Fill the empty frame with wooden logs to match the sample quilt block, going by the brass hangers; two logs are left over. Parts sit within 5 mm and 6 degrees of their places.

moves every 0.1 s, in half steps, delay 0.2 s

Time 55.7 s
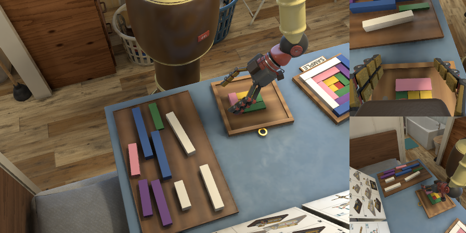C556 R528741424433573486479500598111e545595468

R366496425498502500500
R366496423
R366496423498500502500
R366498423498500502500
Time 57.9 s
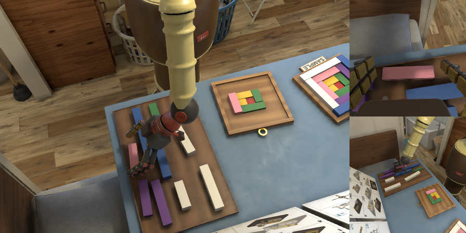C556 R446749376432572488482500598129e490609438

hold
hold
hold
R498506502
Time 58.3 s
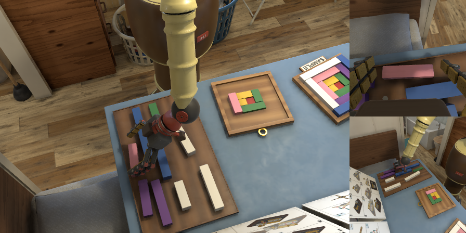C556 R447749376432572488482500598129e490609438

R496516503
R494522503
R496522503
R499518504
R501512504
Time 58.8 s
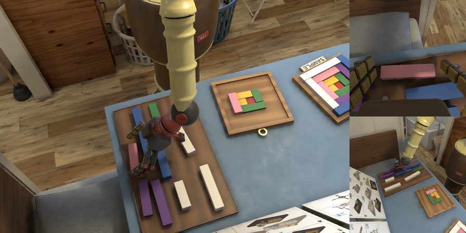C556 R446753376432572488483500598129e490611437

hold
hold
hold
R500498502500500500481
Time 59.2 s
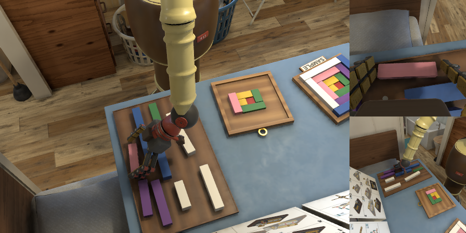C556 R446756376432572488482500598129e490614436

hold
hold
hold
R499494504
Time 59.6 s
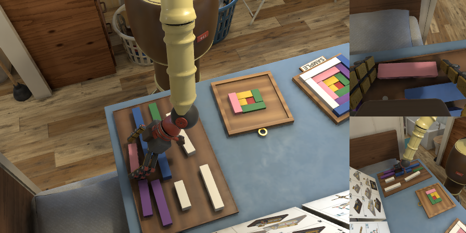C556 R446756376432572488482500598129e490615436

hold
hold
hold
R501492504
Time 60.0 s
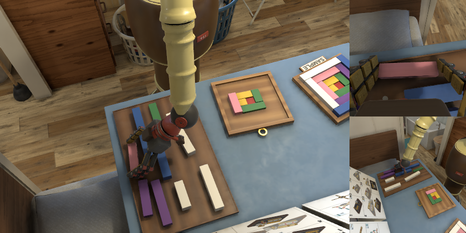C556 R446756376432572488482500598118e490614436

R501484504
R500472502498500500490
R500460502
R503452504500500500500
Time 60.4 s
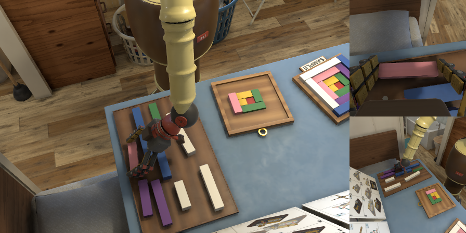C556 R446755376432572488482500598118e490613436

R508450509502498500500
R521456517500492500500
R541466530500482500500
R565480548500470502500
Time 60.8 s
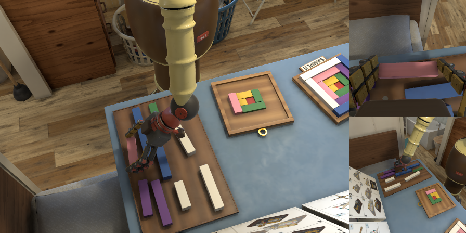C556 R446747377432573487481500598118e490606439

R589488562500460502500
R606496576500452500500
R615496580500448500500
R617498584502448500500
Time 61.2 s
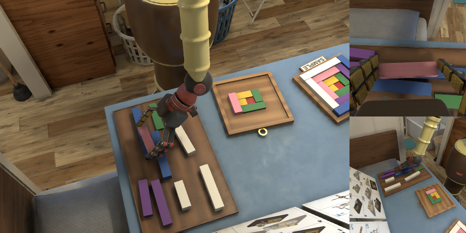C556 R459742385436572473461500592118e498597447

R617498584502448500500
R617500582502446500500
R617500582502444498500
R619498584502444498500
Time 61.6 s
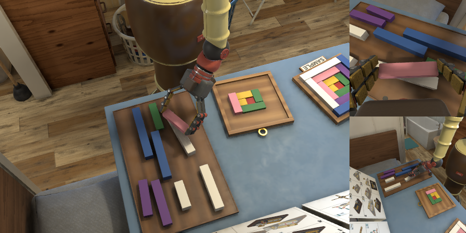C556 R487742404453572449426499568118e511590459

R619498584500446498500
R619500584500446500500
R619502582500444500500
R617506580502444498500
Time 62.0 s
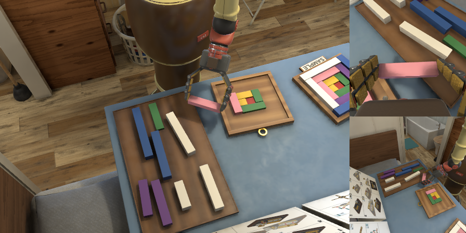C556 R509742420473572436408500538118e523588472

R612510577502448498500
R598512567502454498500
R580514554502462498500
R554514536502472498500
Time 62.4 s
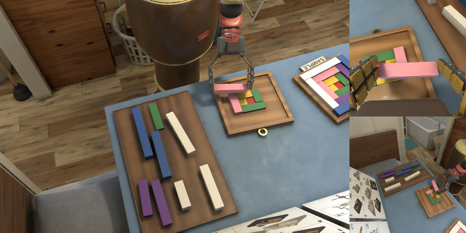C556 R536744439502572431400499496118e535589484

R527514518500484498500
R509510505
R500506500
R500502498
